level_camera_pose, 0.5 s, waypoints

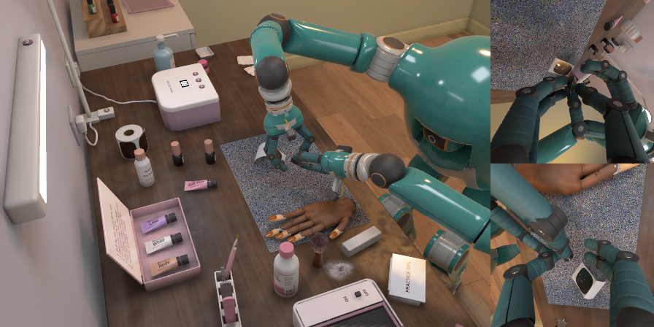R 74 732 824, 19 98 -9, -95 16 -26, 30, tips 0 -22 141, 12 26 147, -12 26 147. L 98 730 821, -66 39 64, -69 -66 -31, 9, tips 0 12 144, 12 -14 147, -12 -15 146. Camera 818, -4 67 74, 100 5 0
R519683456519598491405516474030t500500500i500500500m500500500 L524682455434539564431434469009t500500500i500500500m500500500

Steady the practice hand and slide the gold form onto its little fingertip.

R519683457520598491405517474056t500475504m500501501 L523683454433539563432434469000t500495498i500507498m500508498
